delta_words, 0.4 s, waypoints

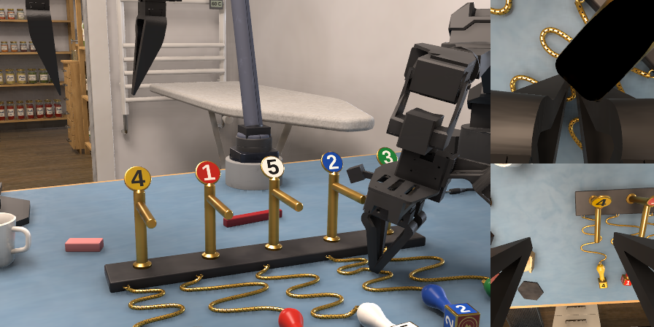R -139 40 524, -5 100 4, 93 4 36, 66. L 146 236 561, -19 97 11, 51 0 86, 4. Camera 249, 0 22 98, 100 0 0

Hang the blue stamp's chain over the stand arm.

R right 0 L left 1 up 2 near 2 cw 1 close 4
